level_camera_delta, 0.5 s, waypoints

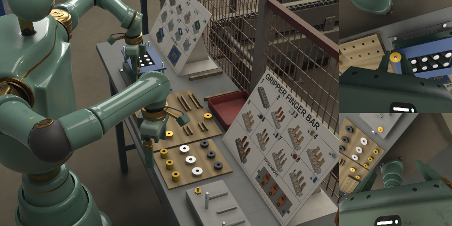R -56 822 907, -1 100 0, -26 -1 -97, 110. L -154 924 1495, 1 100 -1, 14 0 99, 29. Base. Camera 1041, -1 61 79, 100 2 0

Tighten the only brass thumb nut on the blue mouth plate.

R500500500 L499500499501562500515 B500500500
